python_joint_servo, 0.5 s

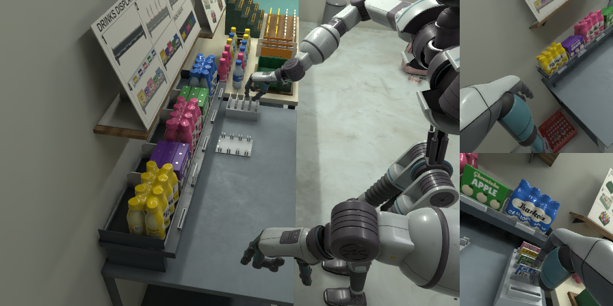R joints 77 76 -102 113 -6 -44 107, 632 -434 112, 33 0 -94, 93 -20 32, 5, tips 21 40 153, 24 76 155, 9 55 93. L joints 116 106 -101 110 91 -54 -7, 487 648 357, 0 1 -100, -99 17 0, 85, tips 21 14 152, 22 -130 152, 9 -54 93. Torso joints 534. Base. Camera 562 1095 1089, 8 -74 -67, -99 -15 5
right.servo_j([1.341, 1.320, -1.775, 1.966, -0.110, -0.768, 1.869])
right.gripper.move(0.005)
right.move_thumb(0.021, 0.040, 0.153)
right.move_index(0.024, 0.076, 0.155)
right.move_middle(0.009, 0.055, 0.093)
left.servo_j([2.018, 1.857, -1.770, 1.920, 1.582, -0.937, -0.130])
left.gripper.move(0.085)
left.move_thumb(0.021, 0.014, 0.152)
left.move_index(0.022, -0.130, 0.152)
left.move_middle(0.009, -0.054, 0.093)
torso.move(0.534)
base.move(0.000, 0.000, 0.000)

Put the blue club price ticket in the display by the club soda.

right.servo_j([1.328, 1.312, -1.773, 1.954, -0.127, -0.767, 1.884])
right.gripper.move(0.002)
right.move_thumb(0.021, 0.043, 0.153)
right.move_index(0.024, 0.072, 0.155)
left.move_thumb(0.022, 0.014, 0.152)
left.move_middle(0.009, -0.055, 0.092)
